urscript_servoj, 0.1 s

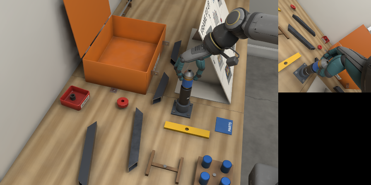R joints 50 7 3 106 39 50 -74, 412 -242 1008, 0 0 -100, 99 11 0, 28, tips 12 17 104, 20 58 106, 6 57 106. Torso joints 507. Base. Camera 388 436 1608, 17 -68 -71, -96 -27 3
servoj([0.8650, 0.1194, 0.0468, 1.8460, 0.6745, 0.8801, -1.2936])
rq_move(167)
set_thumb([0.012, 0.017, 0.104])
set_index([0.020, 0.058, 0.106])
set_middle([0.006, 0.057, 0.106])
set_torso([0.507])
set_base([0.000, 0.000, 0.0000])

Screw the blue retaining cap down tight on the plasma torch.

servoj([0.8341, 0.0622, 0.0439, 1.9147, 0.6252, 0.7572, -1.1019])
rq_move(221)
set_thumb([0.013, 0.029, 0.102])
set_index([0.019, 0.050, 0.104])
set_middle([0.006, 0.053, 0.104])
